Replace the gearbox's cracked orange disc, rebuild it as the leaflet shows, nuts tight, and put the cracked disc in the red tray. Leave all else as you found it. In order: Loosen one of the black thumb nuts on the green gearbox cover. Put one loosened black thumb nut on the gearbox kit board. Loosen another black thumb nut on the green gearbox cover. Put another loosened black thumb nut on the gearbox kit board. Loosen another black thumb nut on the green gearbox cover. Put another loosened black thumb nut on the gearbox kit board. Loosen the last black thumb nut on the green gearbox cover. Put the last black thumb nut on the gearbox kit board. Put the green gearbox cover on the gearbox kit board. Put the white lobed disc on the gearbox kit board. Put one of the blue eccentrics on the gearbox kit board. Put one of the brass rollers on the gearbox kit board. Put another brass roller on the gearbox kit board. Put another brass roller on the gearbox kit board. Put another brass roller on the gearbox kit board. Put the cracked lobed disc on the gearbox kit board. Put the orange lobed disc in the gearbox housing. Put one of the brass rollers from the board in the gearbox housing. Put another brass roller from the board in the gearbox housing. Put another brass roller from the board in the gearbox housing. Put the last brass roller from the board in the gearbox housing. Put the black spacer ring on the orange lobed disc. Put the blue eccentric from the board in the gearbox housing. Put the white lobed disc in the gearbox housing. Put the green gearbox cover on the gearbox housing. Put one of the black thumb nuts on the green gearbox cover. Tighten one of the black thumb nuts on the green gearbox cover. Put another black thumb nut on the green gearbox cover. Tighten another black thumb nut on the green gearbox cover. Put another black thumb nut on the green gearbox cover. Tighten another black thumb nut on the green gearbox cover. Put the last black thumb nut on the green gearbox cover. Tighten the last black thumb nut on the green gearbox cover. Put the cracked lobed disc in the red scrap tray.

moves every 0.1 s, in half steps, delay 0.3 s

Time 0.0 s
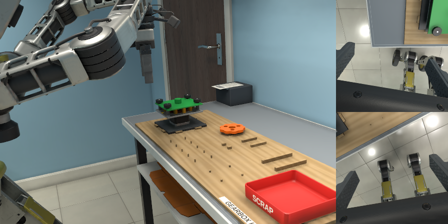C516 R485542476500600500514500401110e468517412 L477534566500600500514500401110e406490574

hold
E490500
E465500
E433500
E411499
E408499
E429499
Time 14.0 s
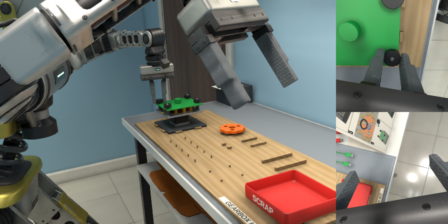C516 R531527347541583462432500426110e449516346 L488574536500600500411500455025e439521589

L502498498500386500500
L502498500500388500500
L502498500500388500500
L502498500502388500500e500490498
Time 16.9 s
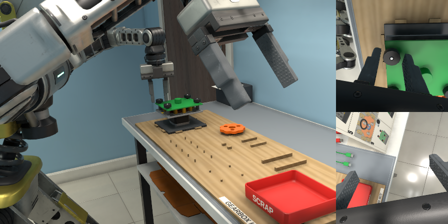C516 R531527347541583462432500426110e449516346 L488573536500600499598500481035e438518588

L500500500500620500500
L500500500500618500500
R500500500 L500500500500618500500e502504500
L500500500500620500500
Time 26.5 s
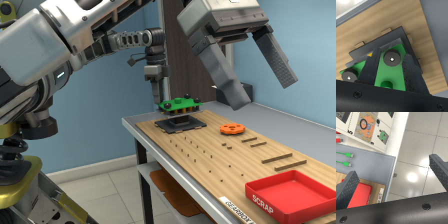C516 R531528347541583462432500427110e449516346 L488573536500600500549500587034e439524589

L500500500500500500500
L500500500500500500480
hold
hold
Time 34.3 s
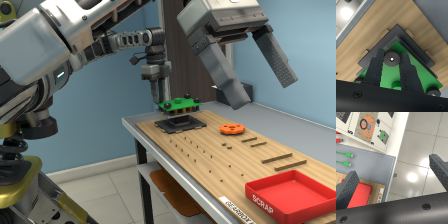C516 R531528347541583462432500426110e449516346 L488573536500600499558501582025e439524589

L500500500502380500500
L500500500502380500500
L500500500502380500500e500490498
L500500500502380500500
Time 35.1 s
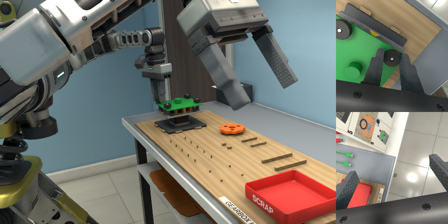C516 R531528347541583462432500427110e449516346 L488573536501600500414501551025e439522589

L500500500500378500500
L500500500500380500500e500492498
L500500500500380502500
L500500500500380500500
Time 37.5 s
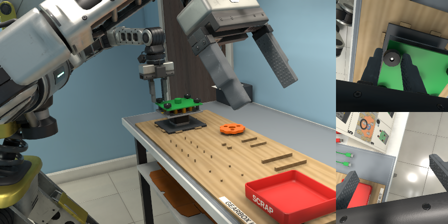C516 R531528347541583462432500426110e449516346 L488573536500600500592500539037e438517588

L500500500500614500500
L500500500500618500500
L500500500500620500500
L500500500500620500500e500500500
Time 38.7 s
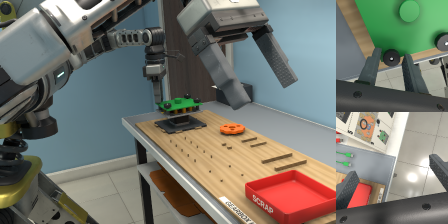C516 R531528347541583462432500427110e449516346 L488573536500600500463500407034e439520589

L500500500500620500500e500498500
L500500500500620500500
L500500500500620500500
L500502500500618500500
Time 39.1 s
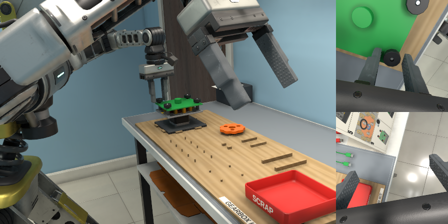C516 R531527347541583462432500426110e449516346 L488573536500600500402500480034e439521589

L500500500500618500500
L500500500500620500500e500500500
L500500500500620500500
L500500500500620500500
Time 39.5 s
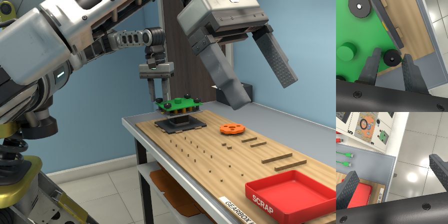C516 R531528347541583462432500426110e449516346 L488573536500600500422500562034e439523589

L500500500498620500500
L500500500498618500500e498504502
L500500500500618500500
L500500500500612500500
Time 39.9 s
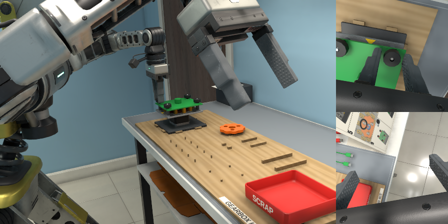C516 R531528347541583462432500427110e449516346 L488573536500600500499500600034e439524589

L500500500500572500500
hold
L500500500500504500500
hold
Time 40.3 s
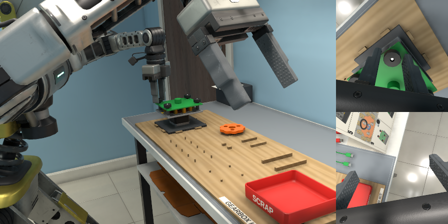C516 R531528347541583462432500426110e449516346 L488573536500600500559500581034e439525589

hold
L500500500500500500480
hold
hold
hold
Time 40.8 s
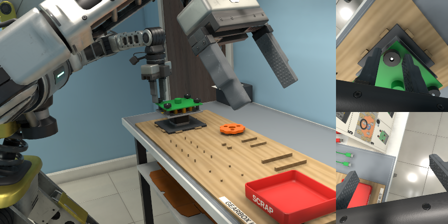C516 R531528347541583462432500426110e449516346 L488573536500600500559500581031e439525589

L500500500500492500500e498492500
L500500500500452500500e498492500
L500500500500408500500
L500500500500386500500
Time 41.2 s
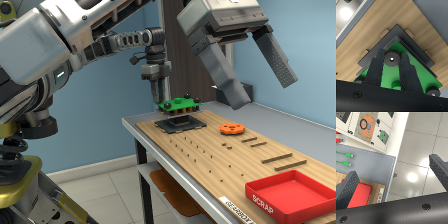C516 R531528347541583462432500427110e449516346 L488573536500600500554500584023e439524589

L500500500500382500500e498494500
L500500500500382500500
L500500500502382500500
L500500500502382500500e502494498
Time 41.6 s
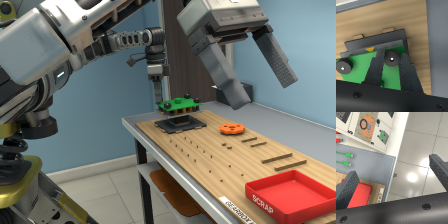C516 R531528347541583462432500427110e449516346 L488573536500600499475501597023e439523589

L500500500500382500500
L500500500500382500500
L500500500502382502500e502492498
L500500500500382502500
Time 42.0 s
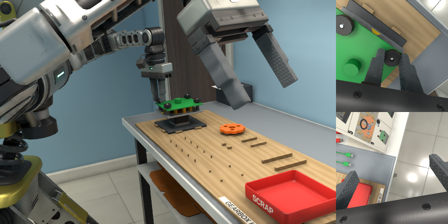C516 R531528347541583462432500426110e449516346 L488573536501600499410501544023e439522589

L500500500500382500500
L500500500500382502500e500490498
L500500500500382502500
L500500500500382500500
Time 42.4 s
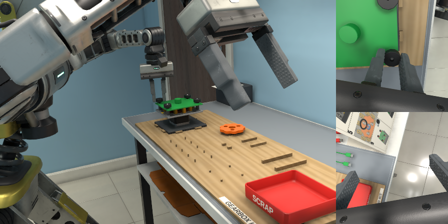C516 R531528347541583462432500427110e449516346 L488573536501600500405501470023e439522589

L500500500500382500500
L500500500500382502500
L500500500500382502500e500490498
L500498500500382500500
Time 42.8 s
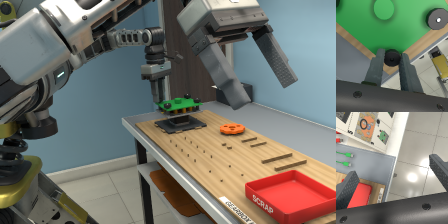C516 R531528347541583462432500427110e449516346 L488573536500600500461500408023e439520589

L500496500500382500500
L500496500500384500500
L500496500500390500500e498488498
L500498500500430500500
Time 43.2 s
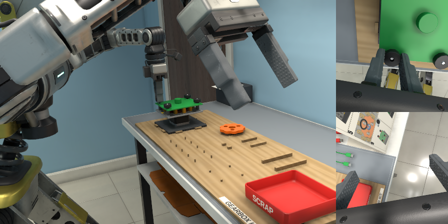C516 R531528347541583462432500426110e449516346 L488572536500600500545500411023e438519589

L500500500500474500500
hold
L500500500
L500496500
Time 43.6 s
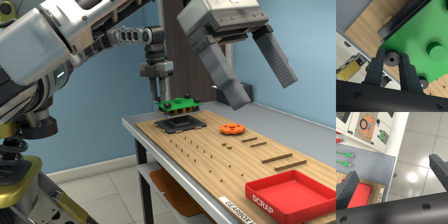C516 R531528347541583462432500427110e449516346 L488572536500600500584500446023e438517588

L500484500
L500470498500502500500
L502458492500508500500
L505454486500518500500
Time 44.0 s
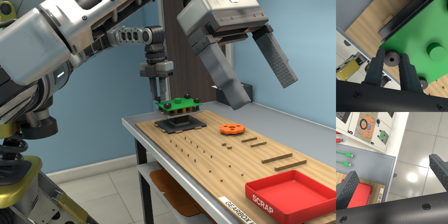C516 R531528347541583462432500427110e449516346 L488571536500600500584500446023e438517588

L511470474500536500500
L514488463500550500500
L516498455500560500500
L516500451500564500500
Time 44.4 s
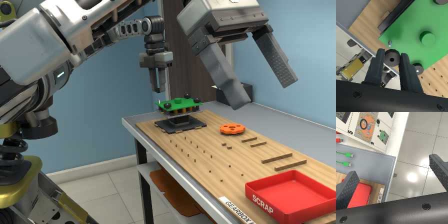C516 R531527347541583462432500427110e449516346 L490562532500600500572500430023e441514586

L518502449498566500500e541490470
L518502449498568500500
L518500449500568500500
L518500449500568500500
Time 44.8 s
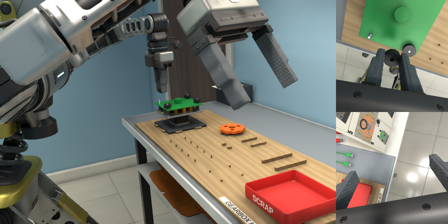C516 R531528347541583462432500427110e449516346 L493562522500600500532500405023e449512580

L518500449500568500500
L518500449500568498500e536496464
L518500449498568500500e534494461
L518500449498568500500
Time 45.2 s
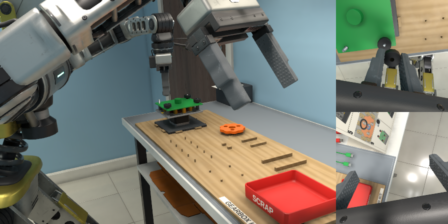C516 R531528347541583462432500427110e449516346 L496562512500600500488500401023e458512573

L518500449500568500500
L518500451500568498500
L516502451500566498500
L516510453500564500500
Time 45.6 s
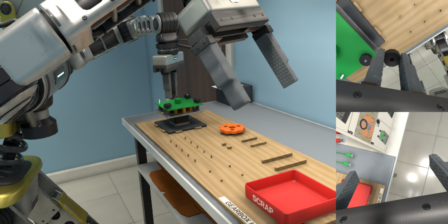C516 R531528347541583462432500427110e449516346 L501562499500600500436500423023e466512564

L514540459500554500500
L511576468498542500500e521534479
L507600484498524500500e514540491
L502604494
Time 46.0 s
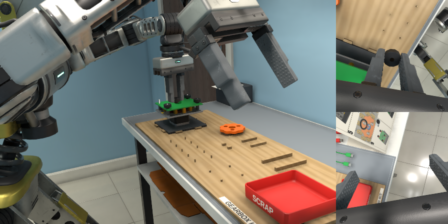C516 R531528347541583462432500427110e449516346 L503566491500600500411500454023e472515555

L500590500
L498568502
L500544500
L500528500
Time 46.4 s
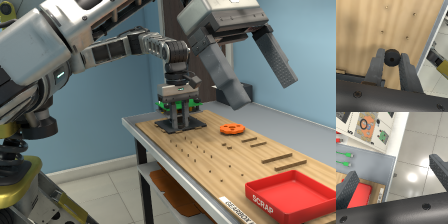C516 R531528347541583462432500426110e449516346 L504588488500600499407499463023e475524554

L500514500
hold
hold
L500500500502500500515
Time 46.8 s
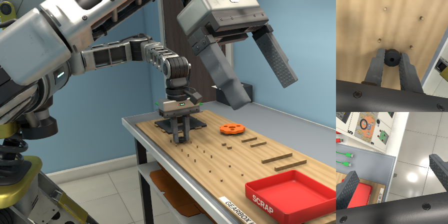C516 R531528347541583462432500426110e449516346 L504594489500600499407500463023e475528554

L500500500502500500511
L500500500500500500500
hold
L500496500
L500480500
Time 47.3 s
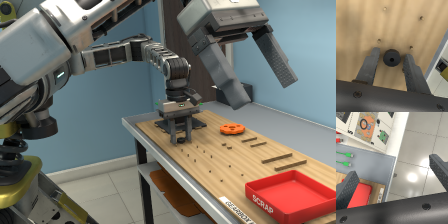C516 R531528347541583462432500426110e449516346 L504594489500600500407500463034e475528554

L500458500
L500434500
L500414502e492454502
L502398504500504500500e490448502
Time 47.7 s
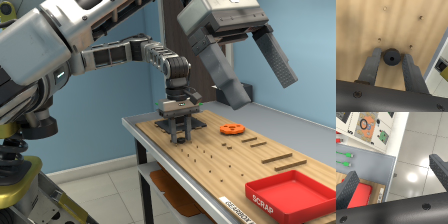C516 R531528347541583462432500427110e449516346 L504591489500600500407500463034e475526554

L505394512500512500500e488450501
L513420533500532500500
L522452551500552500500
L525480563500564500500
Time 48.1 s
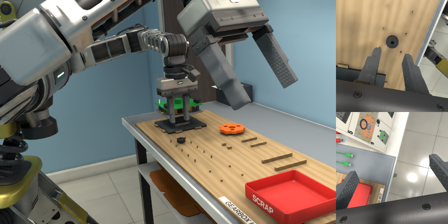C516 R531527347541583462432500426110e449516346 L504572489500600500406500465034e473516555

L527494567500568500500
L527500569500568500500
L527502569502568500500e483506527
L527502567502570500500
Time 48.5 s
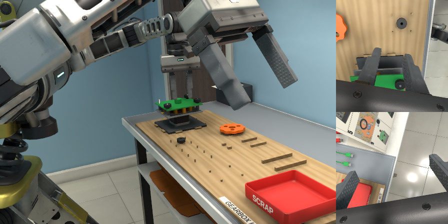C516 R531528347541583462432500426110e449516346 L509562500500600499400500503034e469517561

L527500565500570500500
L527500565500568500500
L525502561500562500500
L520516549500550500500
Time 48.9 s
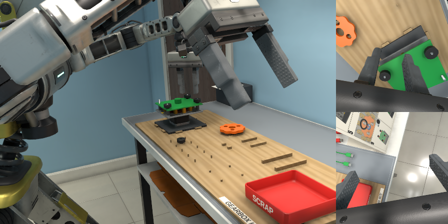C516 R531528347541583463432500426110e449516346 L515562515500600500414500551034e466519567

L514532537500538500500
L507540520500522498500
L502538508
L500534500e498508504
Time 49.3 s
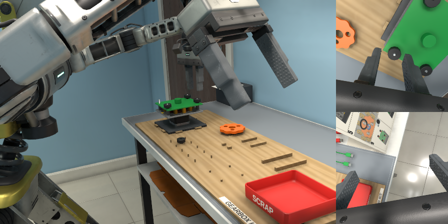C516 R531528347541583462432500426110e449516346 L520566527499600500445500583034e464522570

L502528500
L500516500
hold
hold
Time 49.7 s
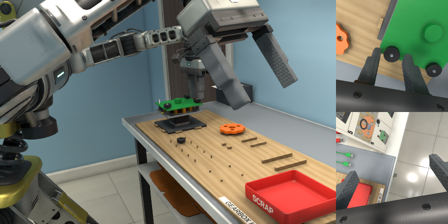C516 R531528347541583462432500427110e449516346 L521573528500600500448500585034e463525572

hold
L500500498500500500480
hold
hold
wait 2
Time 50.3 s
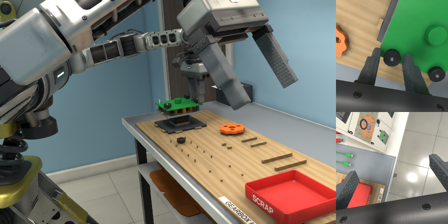C516 R531528347541583462432500426110e449516346 L520574528500600500447501585034e463525572

hold
L500500500500474500500
L500500500500428500500
L500500500500396500500e500496500
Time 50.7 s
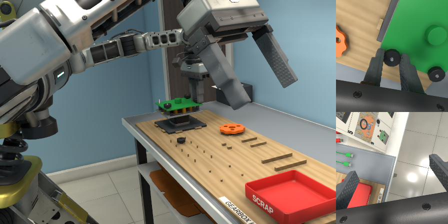C516 R531528347541583462432500426110e449516346 L520574528500600500446500584025e463525572

L500500500500384500500
L500500500500382500500
L500500500500382500500e500490498
L500500500500384500500
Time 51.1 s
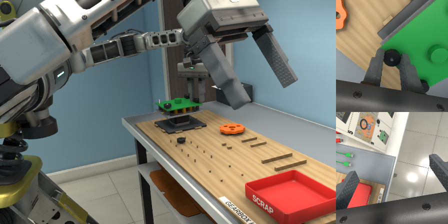C516 R531527347541583462432500426110e449516345 L520574528500600500406500535025e463525572

L500500500500384500500
L500500500500382500500
L500500500500382500500e502496498
L500500500500382500500
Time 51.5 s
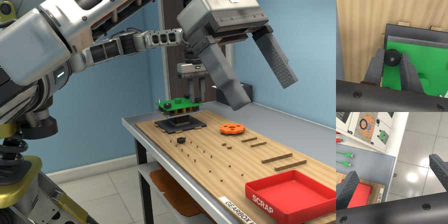C516 R531528347541583462432500427110e449516346 L520574528500600500412500452025e463524572

L500500500500382500500e500490498
L500500500500382500500
L500500500500384500500
L500500500500384500500e500492498
